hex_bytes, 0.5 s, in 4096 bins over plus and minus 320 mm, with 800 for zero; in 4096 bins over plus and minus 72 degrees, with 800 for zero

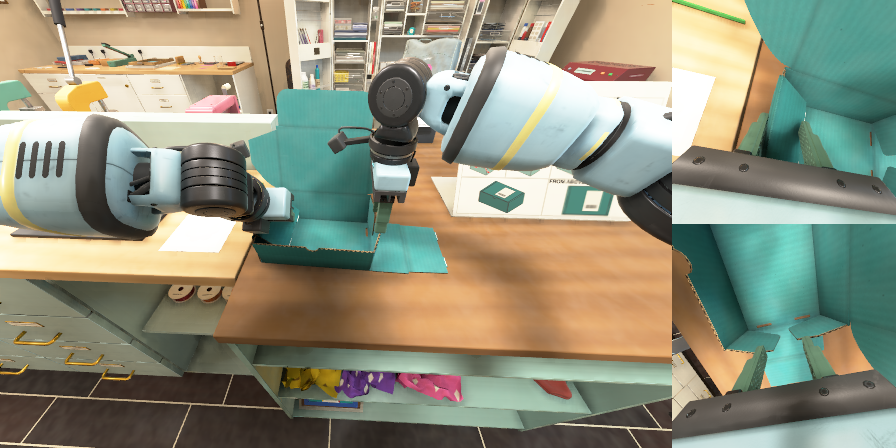R 83 275 328, 0 100 0, 7 0 100, 50. L -121 303 359, 10 77 62, 99 -7 -8, 43. Base. Head 0 42. Camera 1219, 0 67 74, 100 0 0

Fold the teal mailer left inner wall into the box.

8038027F68008008078BE8018037FF800800800B05800800800800800
